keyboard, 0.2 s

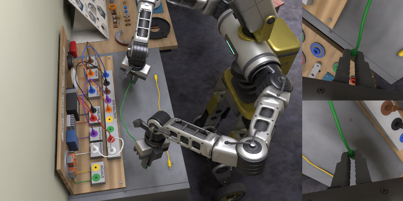R -90 1062 889, -18 97 15, -91 -22 35, 10. L -29 1063 506, -22 95 -21, 84 29 45, 10. Base. Camera 1174, -1 81 59, 100 1 0

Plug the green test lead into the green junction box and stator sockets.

R> a3 r8 s24 k6 e4 j1 x10 L> a3 r8 s15 i6 q5 j3 x9
